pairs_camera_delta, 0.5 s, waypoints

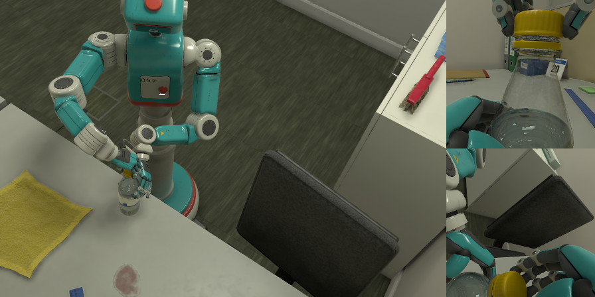R -248 56 1276, -11 59 80, 99 1 13, 23, tips 10 16 82, 15 48 83, 2 49 82, -8 45 80, -18 46 72. L -256 116 1343, -58 81 -9, -74 -47 47, 49, tips 12 7 81, 14 -53 83, 3 -52 84, -8 -51 81, -20 -71 66. Camera 2029, 11 -59 -80

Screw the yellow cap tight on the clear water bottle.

R: position x=+0 y=+0 z=+0 rotation rx=-1.3 ry=+7.2 rz=+10.3 grip=-15 thumb thumb_x=+3 thumb_y=+28 thumb_z=-12 index index_x=-2 index_y=-20 index_z=-7 middle middle_x=+1 middle_y=-12 middle_z=-3 ring ring_x=+0 ring_y=-3 ring_z=+0 little little_x=+0 little_y=-3 little_z=+0 | L: position x=+0 y=+1 z=+1 rotation rx=+0.0 ry=+0.1 rz=-0.1 grip=-15 thumb thumb_x=-4 thumb_y=-18 thumb_z=+2 index index_x=+0 index_y=+10 index_z=-1 middle middle_x=+0 middle_y=+12 middle_z=-3 ring ring_x=+1 ring_y=+4 ring_z=-1
